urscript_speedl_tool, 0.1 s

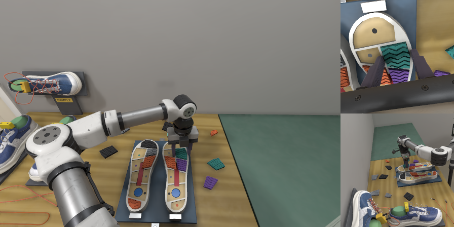R 46 516 395, 0 100 -5, 99 0 10, 52. Base. Camera 1368, 0 62 78, 100 0 0

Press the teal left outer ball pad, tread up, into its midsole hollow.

speedl(in_tool([0.007, 0.001, -0.051, 0.00, 0.00, 0.00]), a=5)
rq_move(135)
set_base([0.000, 0.000, 0.00])
